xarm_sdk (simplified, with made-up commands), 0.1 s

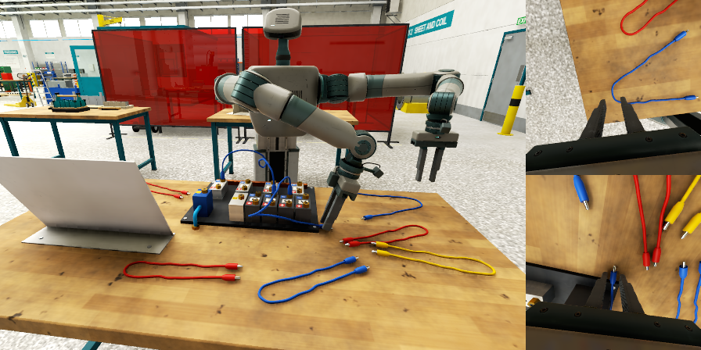R 606 60 887, -4 -28 -96, 99 -14 -1, 28. L 465 459 964, 0 0 -100, -22 -98 0, 34. Base. Camera 1325 -202 1327, -93 9 -36, 9 100 0
right.set_servo_cartesian([605.9, 59.6, 886.5, -179.7, 16.6, 82.2])
right.set_gripper_position(186)
left.set_servo_cartesian([464.8, 459.0, 964.0, -179.9, -0.1, -12.7])
left.set_gripper_position(226)
base.move(0.0, 0.0, 0.0)

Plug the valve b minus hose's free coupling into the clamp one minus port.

right.set_servo_cartesian([605.4, 59.2, 876.5, -180.1, 16.5, 82.2])
left.set_servo_cartesian([464.9, 459.0, 964.0, -179.8, -0.1, -12.7])
